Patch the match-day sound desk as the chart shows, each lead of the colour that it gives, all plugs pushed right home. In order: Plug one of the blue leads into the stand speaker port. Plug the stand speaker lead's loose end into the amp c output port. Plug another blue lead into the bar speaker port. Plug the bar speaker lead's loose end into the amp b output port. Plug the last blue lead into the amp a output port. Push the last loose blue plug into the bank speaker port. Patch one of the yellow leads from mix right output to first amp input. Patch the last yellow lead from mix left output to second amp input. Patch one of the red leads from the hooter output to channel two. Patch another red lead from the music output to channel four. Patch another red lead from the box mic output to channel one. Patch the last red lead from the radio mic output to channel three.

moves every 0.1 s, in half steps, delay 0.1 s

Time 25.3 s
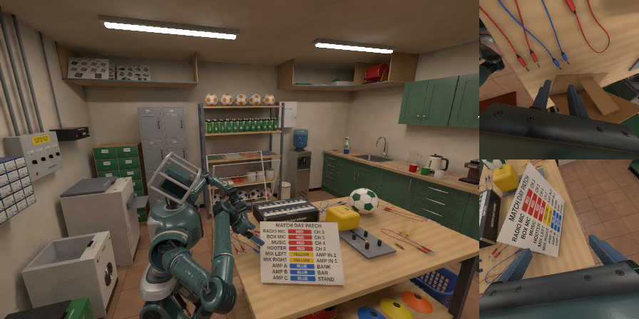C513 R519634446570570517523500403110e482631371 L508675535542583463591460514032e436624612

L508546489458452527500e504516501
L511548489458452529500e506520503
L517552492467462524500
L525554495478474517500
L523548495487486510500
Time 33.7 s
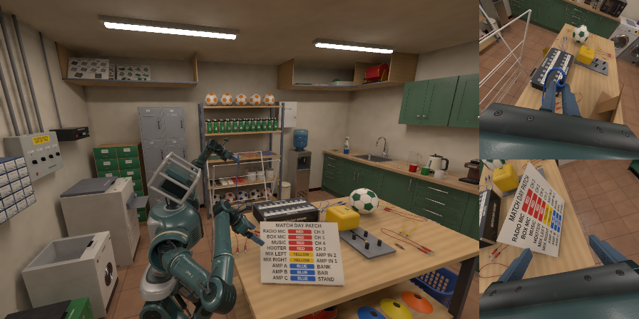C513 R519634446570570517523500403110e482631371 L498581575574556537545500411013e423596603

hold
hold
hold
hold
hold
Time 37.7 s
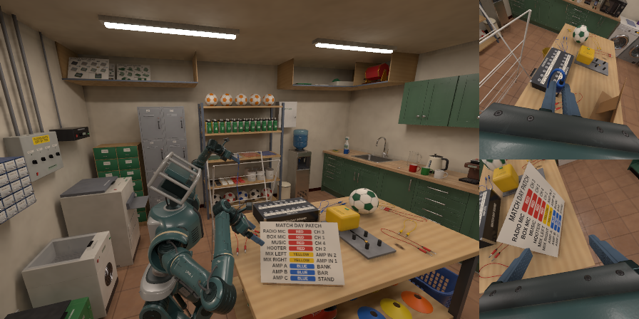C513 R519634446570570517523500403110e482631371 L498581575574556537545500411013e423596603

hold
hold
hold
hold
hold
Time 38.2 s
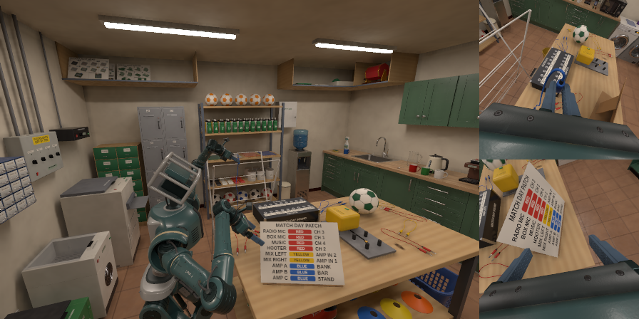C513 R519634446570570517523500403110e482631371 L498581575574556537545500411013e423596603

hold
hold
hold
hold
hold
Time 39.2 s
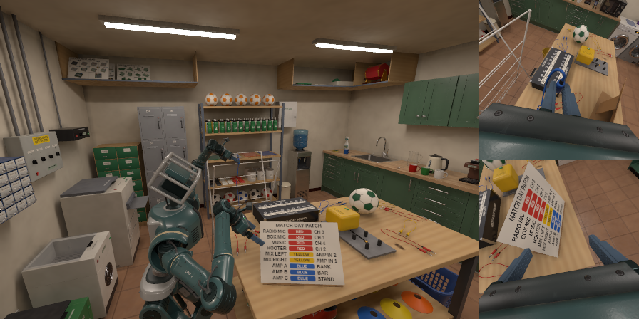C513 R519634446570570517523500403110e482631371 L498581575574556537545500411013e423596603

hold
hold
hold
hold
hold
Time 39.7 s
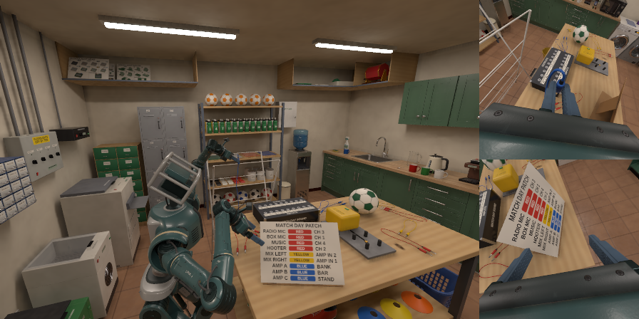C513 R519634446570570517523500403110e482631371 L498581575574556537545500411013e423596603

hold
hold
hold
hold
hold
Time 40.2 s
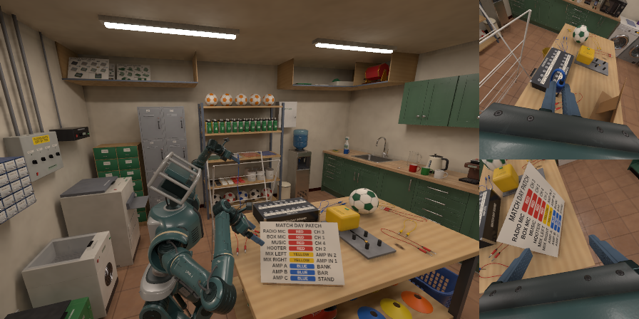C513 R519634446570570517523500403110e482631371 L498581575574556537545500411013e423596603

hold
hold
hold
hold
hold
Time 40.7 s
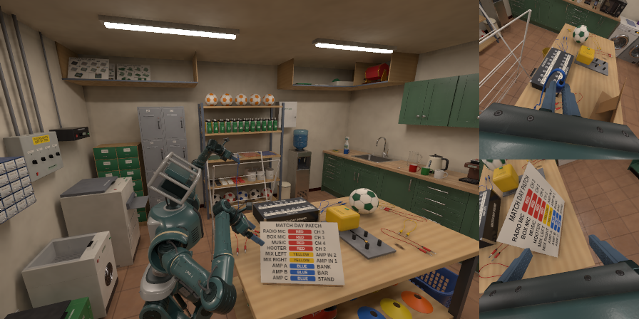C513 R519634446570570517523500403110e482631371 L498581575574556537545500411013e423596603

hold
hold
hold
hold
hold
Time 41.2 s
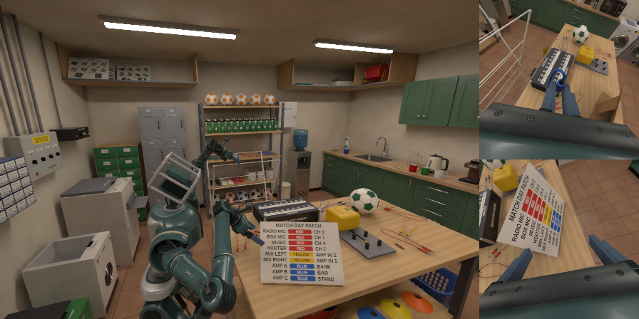C513 R519634446570570517523500403110e482631371 L498581575574556537545500411013e423596603

hold
hold
hold
hold
hold
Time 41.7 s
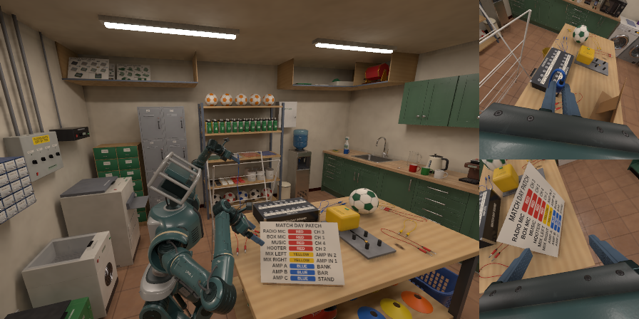C513 R519634446570570517523500403110e482631371 L498581575574556537545500411013e423596603

hold
hold
hold
hold
hold
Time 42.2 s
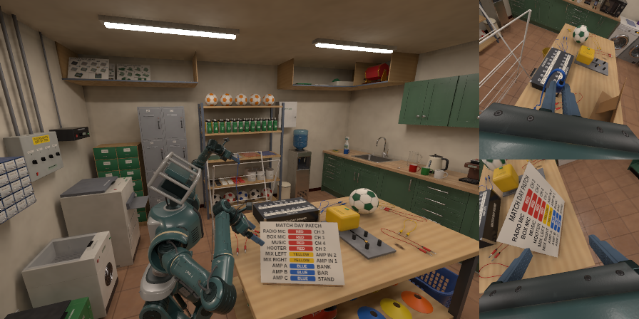C513 R519634446570570517523500403110e482631371 L498581575574556537545500411013e423596603

hold
hold
hold
hold
hold
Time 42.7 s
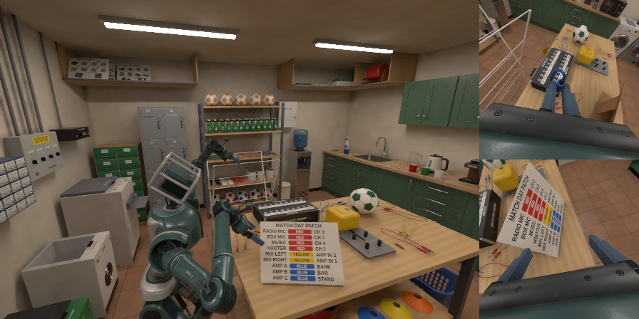C513 R519634446570570517523500403110e482631371 L498581575574556537545500411013e423596603

hold
hold
hold
hold
hold
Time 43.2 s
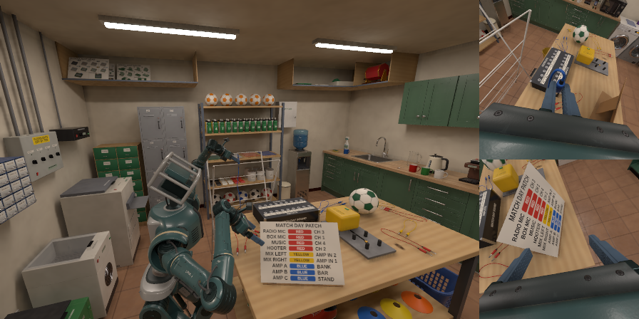C513 R519634446570570517523500403110e482631371 L498581575574556537545500411013e423596603

hold
hold
hold
hold
hold
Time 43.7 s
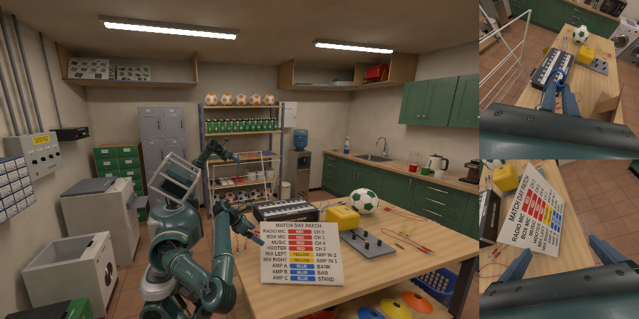C513 R519634446570570517523500403110e482631371 L498581575574556537545500411013e423596603

hold
hold
hold
hold
hold
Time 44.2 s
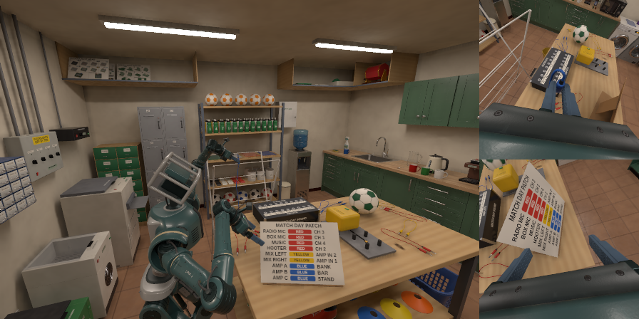C513 R519634446570570517523500403110e482631371 L498581575574556537545500411013e423596603

hold
hold
hold
hold
hold
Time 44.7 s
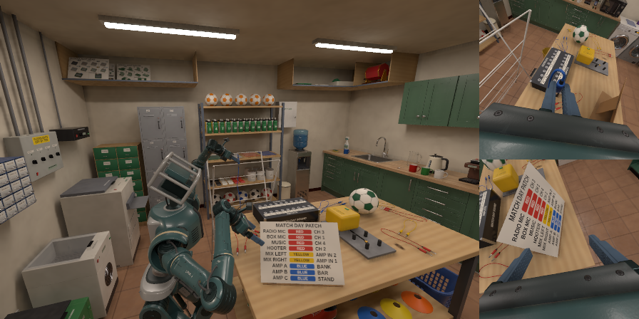C513 R519634446570570517523500403110e482631371 L498581575574556537545500411013e423596603

hold
hold
hold
hold
hold
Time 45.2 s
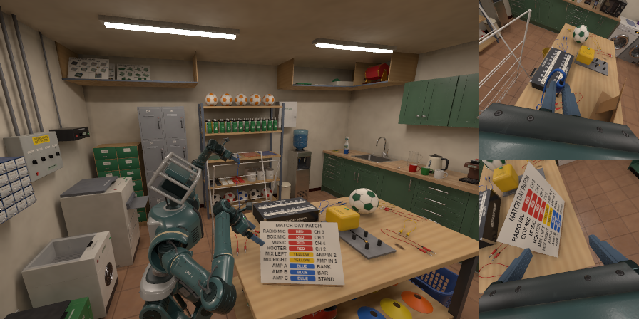C513 R519634446570570517523500403110e482631371 L498581575574556537545500411013e423596603

hold
hold
hold
hold
hold
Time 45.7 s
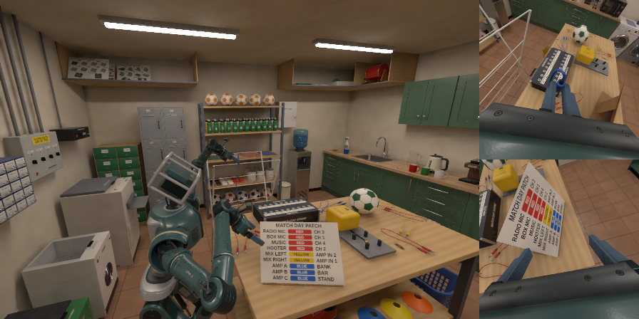C513 R519634446570570517523500403110e482631371 L498581575574556537545500411013e423596603

hold
hold
hold
hold
hold
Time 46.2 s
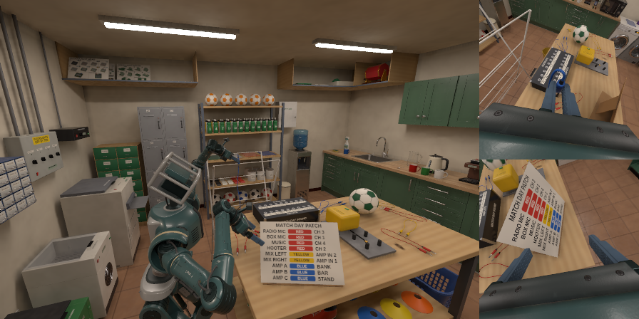C513 R519634446570570517523500403110e482631371 L498581575574556537545500411013e423596603

hold
hold
hold
hold
hold
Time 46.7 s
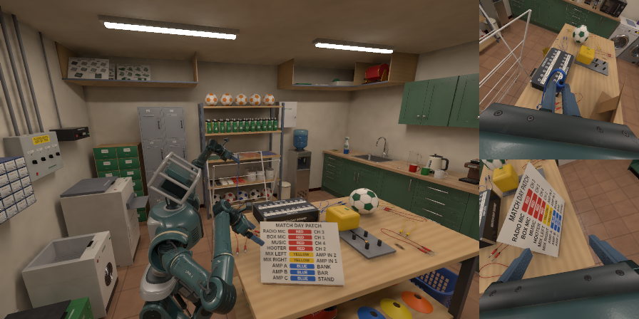C513 R519634446570570517523500403110e482631371 L498581575574556537545500411013e423596603

hold
hold
hold
hold
hold
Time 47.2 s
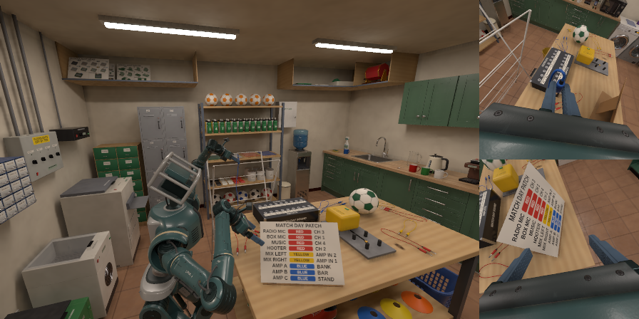C513 R519634446570570517523500403110e482631371 L498581575574556537545500411013e423596603

hold
hold
hold
hold
hold
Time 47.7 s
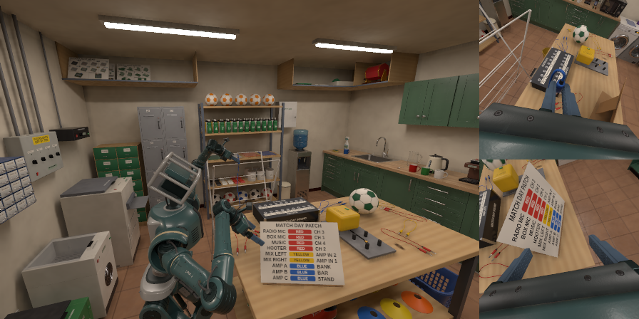C513 R519634446570570517523500403110e482631371 L498581575574556537545500411013e423596603

hold
hold
hold
hold
hold
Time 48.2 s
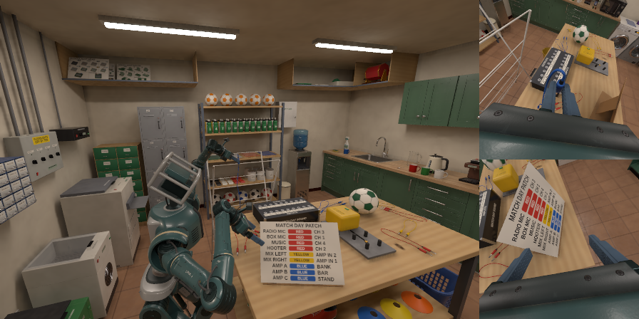C513 R519634446570570517523500403110e482631371 L498581575574556537545500411013e423596603

hold
hold
hold
hold
hold
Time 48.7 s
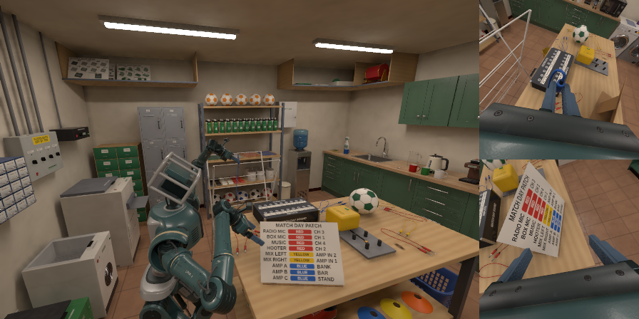C513 R519634446570570517523500403110e482631371 L498581575574556537545500411013e423596603

hold
hold
hold
hold
hold
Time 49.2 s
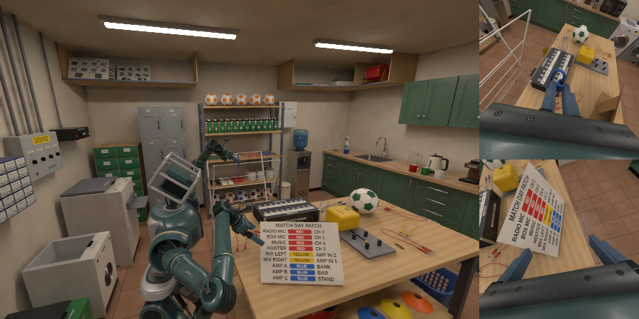C513 R519634446570570517523500403110e482631371 L498581575574556537545500411013e423596603

hold
hold
hold
B500500498
B502503487
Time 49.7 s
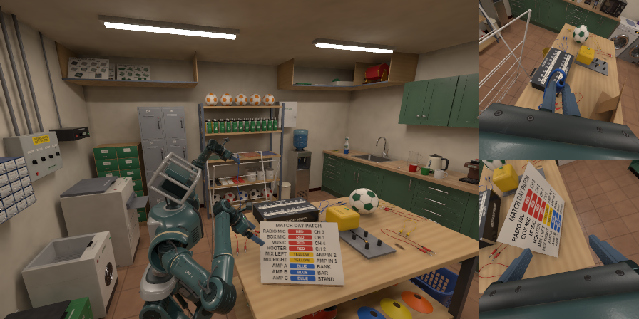C513 R519634446570570516523500403110e482631371 L498581575574556537545500411013e424596603

B506508470
B509512454
B511515443
B513516436
B513517434
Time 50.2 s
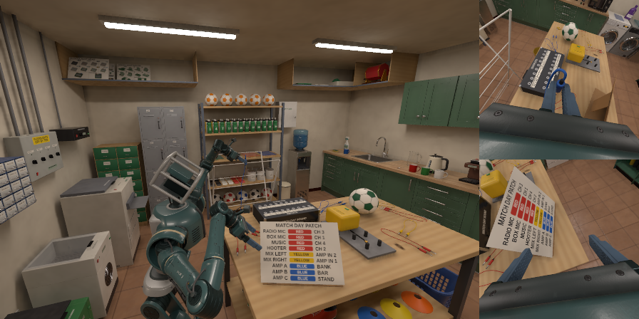C513 R516634436572570506507500400110e465631366 L515581566579556525531500405013e450596606

B512515438
B510513446
B508510460
B505507476
L498500500
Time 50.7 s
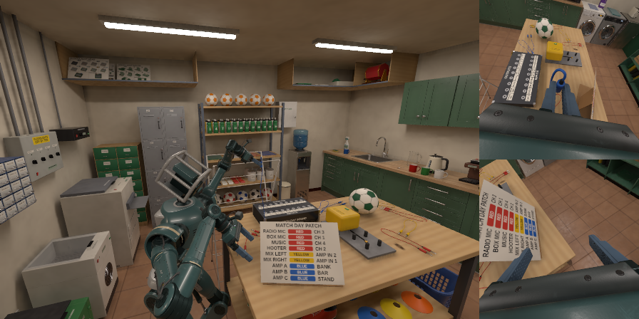C513 R510634423571570491487500401110e448631365 L535581550582556509511500401013e476596603

hold
hold
hold
hold
hold
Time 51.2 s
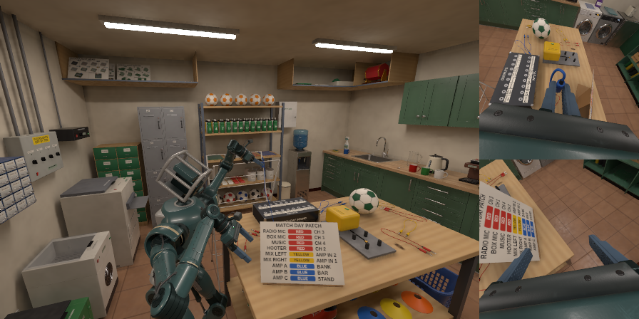C513 R510634422571570491487500401110e448631365 L535581550582556509511500401013e476596603

hold
hold
hold
hold
hold
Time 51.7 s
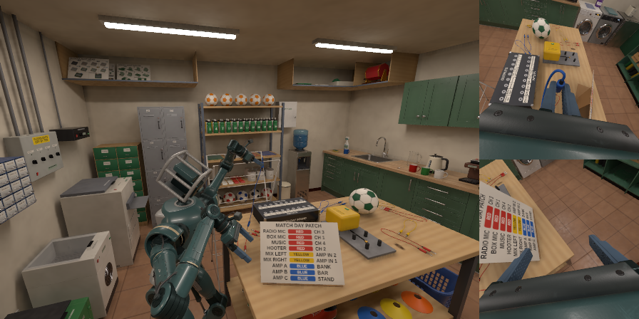C513 R510634422571570491487500401110e448631365 L535581550582556509511500401013e476596603

hold
hold
hold
hold
hold
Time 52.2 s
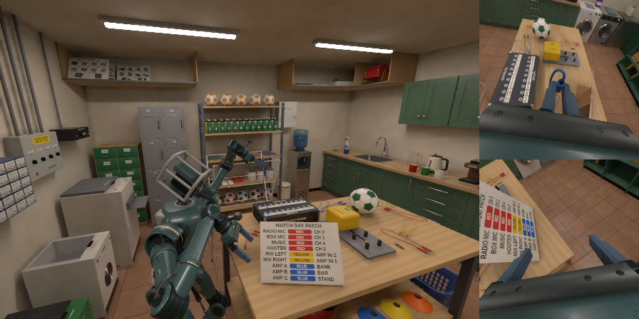C513 R510634422571570491487500401110e448631365 L535581550582556509511500401013e476596603

hold
hold
hold
hold
hold
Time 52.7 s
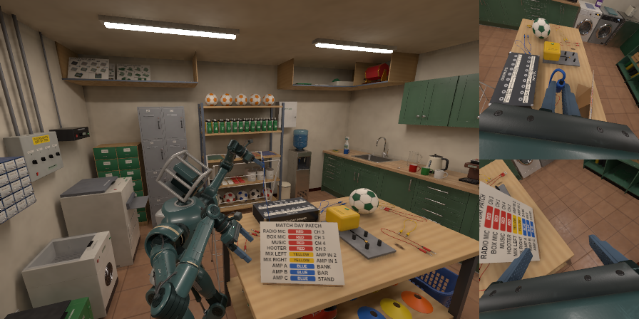C513 R510634422571570491487500401110e448631365 L535581550582556509511500401013e476596603

hold
hold
hold
hold
hold
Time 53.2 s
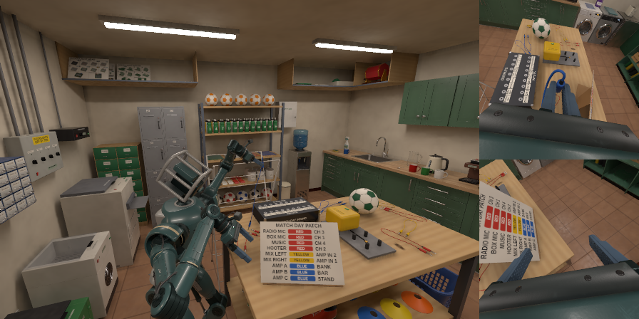C513 R510634422571570491487500401110e448631365 L535581550582556509511500401013e476596603

hold
hold
hold
hold
hold
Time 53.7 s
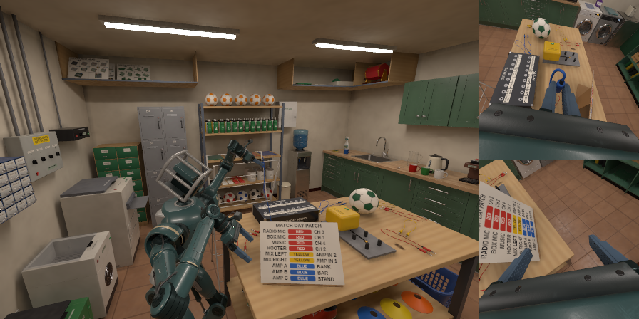C513 R510634422571570491487500401110e448631365 L535581550582556509511500401013e476596603

hold
hold
hold
hold
hold
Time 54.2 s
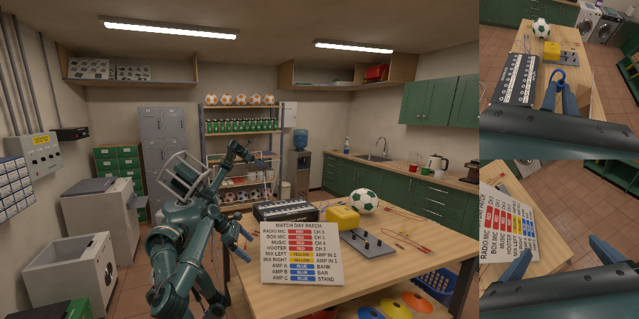C513 R510634422571570491487500401110e448631365 L535581550582556509511500401013e476596603

hold
hold
hold
hold
hold
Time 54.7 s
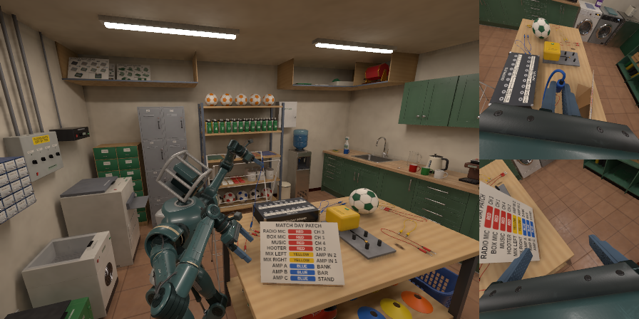C513 R510634422571570491487500401110e448631365 L535581550582556509511500401013e476596603

hold
hold
hold
hold
hold
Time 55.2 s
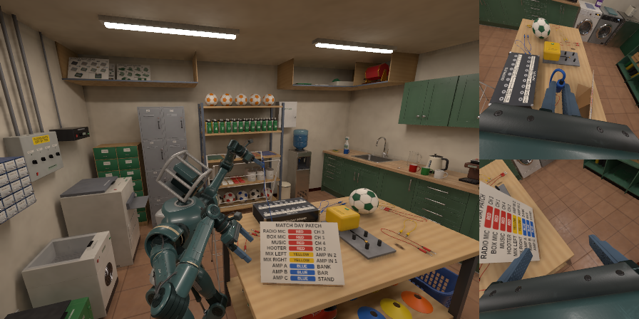C513 R510634422571570491487500401110e448631365 L535581550582556509511500401013e476596603

hold
hold
hold
hold
hold
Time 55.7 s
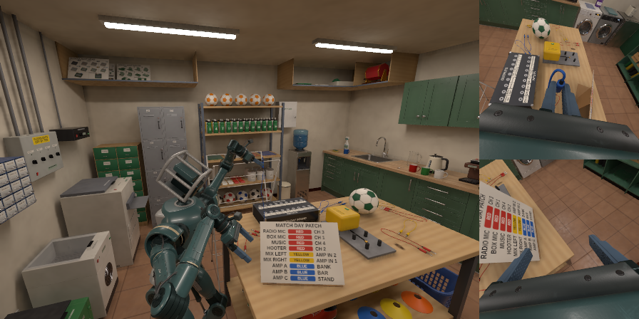C513 R510634422571570491487500401110e448631365 L535581550582556509511500401013e476596603

hold
hold
hold
hold
hold
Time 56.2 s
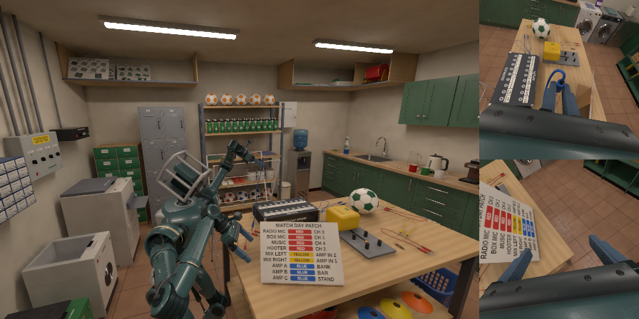C513 R510634422571570491487500401110e448631365 L535581550582556509511500401013e476596603

hold
hold
hold
hold
hold
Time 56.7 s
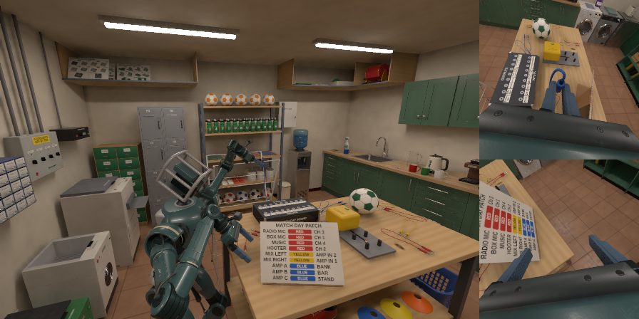C513 R510634422571570491487500401110e448631365 L535581550582556509511500401013e476596603

hold
hold
hold
hold
hold
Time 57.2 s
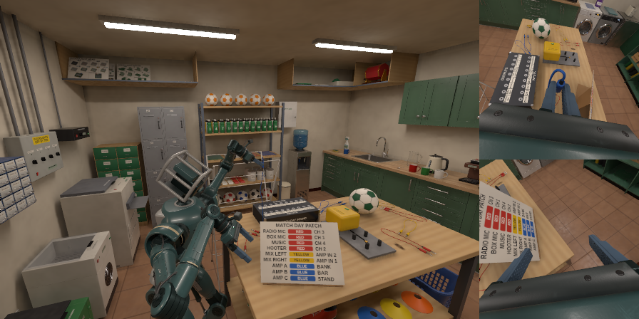C513 R510634422571570491487500401110e448631365 L535581550582556509511500401013e476596603

hold
hold
hold
hold
hold
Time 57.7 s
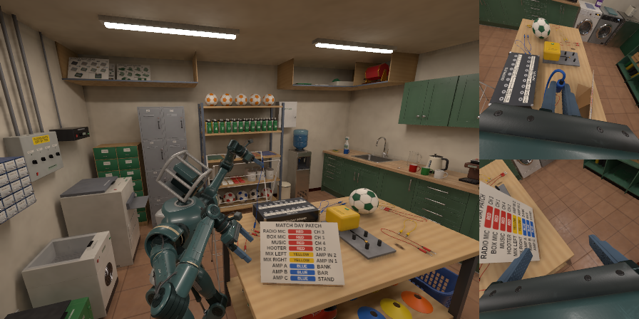C513 R510634422571570491487500401110e448631365 L535581550582556509511500401013e476596603

hold
hold
hold
hold
hold
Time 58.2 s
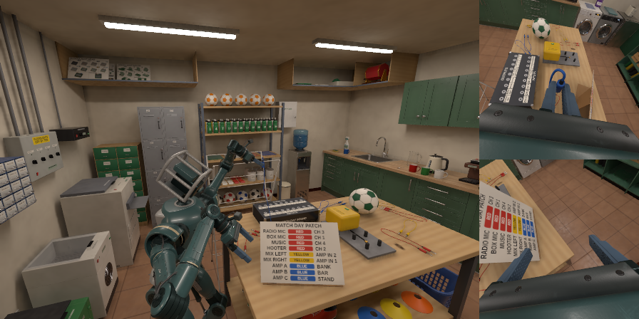C513 R510634422571570491487500401110e448631365 L535581550582556509511500401013e476596603

hold
hold
hold
hold
hold
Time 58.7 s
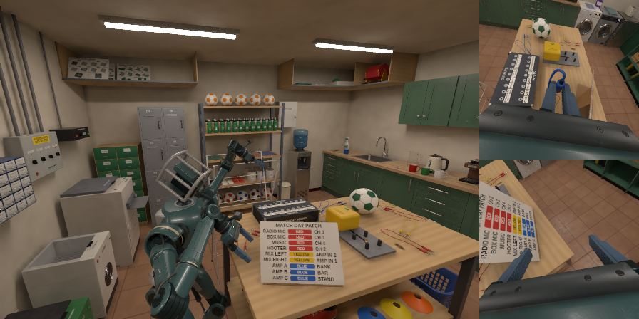C513 R510634422571570491487500401110e448631365 L535581550582556509511500401013e476596603

hold
hold
hold
hold
hold
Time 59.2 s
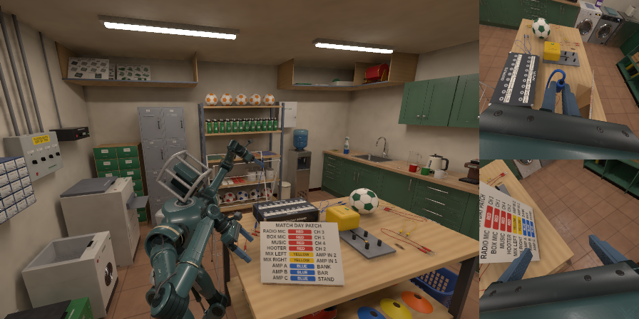C513 R510634422571570491487500401110e448631365 L535581550582556509511500401013e476596603

hold
hold
hold
hold
hold
